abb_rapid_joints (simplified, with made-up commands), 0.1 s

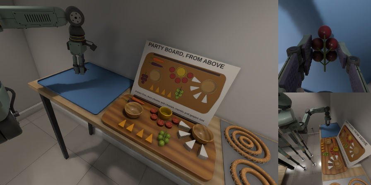R joints -59 112 74 109 64 97 26, 659 -6 97, 0 0 -100, 99 17 1, 43. Torso joints 584. Base. Camera 83 -346 435, 81 1 -58, 13 -98 16
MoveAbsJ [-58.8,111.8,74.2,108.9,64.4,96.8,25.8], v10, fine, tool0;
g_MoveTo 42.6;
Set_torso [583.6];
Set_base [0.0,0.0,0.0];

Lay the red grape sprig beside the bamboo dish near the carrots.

MoveAbsJ [-56.8,112.2,72.3,113.5,62.3,96.2,9.2], v300, fine, tool0;
g_MoveTo 36.9;
